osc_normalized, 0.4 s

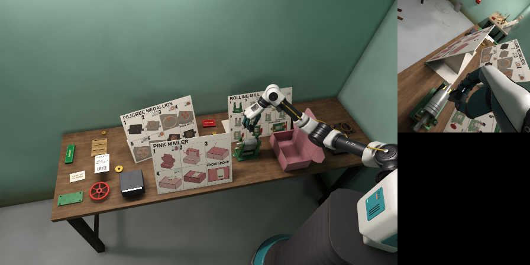R 543 -441 238, -5 5 -100, 78 63 0, 17, tips 15 29 124, 24 61 125, 6 61 125, -10 43 56, -22 42 51. Base. Camera 572 549 1319, 16 -61 -77, -95 -30 3

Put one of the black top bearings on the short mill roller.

[0.121, 0.207, -0.132, -0.074, -0.048, -0.206, 0.95, 0.000, 0.000, 0.000, 0.000, 0.000, 0.000, 0.000, 0.000, 0.000, 0.000, 0.000, 0.000, 0.000, 0.000, 0.000, 0.000, 0.000, 0.000]
